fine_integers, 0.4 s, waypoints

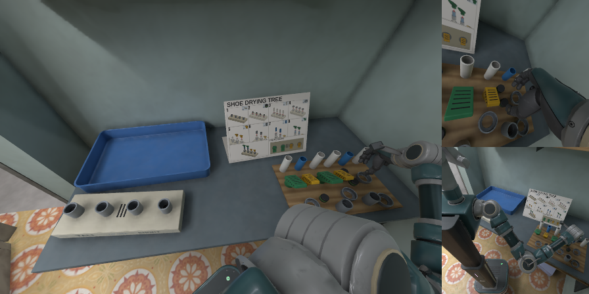R 58 -721 956, 2 1 -100, 49 -87 0, 46, tips 15 16 124, 23 78 125, 7 78 125, -10 40 66, -21 39 60. Base. Head -37 48. Camera 111 -53 1476, 53 -40 -75, -60 -80 0
5840,-72113,95636,-30313,-7964,-329,4629,1531,1635,12416,2343,7753,12546,679,7775,12495,-985,4048,6624,-2127,3916,5963,0,0,0,-6441,8399

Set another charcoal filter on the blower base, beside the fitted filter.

3213,-74006,89246,-30381,-7902,-247,4662,1542,1604,12419,2342,7771,12548,684,7792,12500,-986,4046,6629,-2100,3920,5973,-1,-3,1,-6438,8399
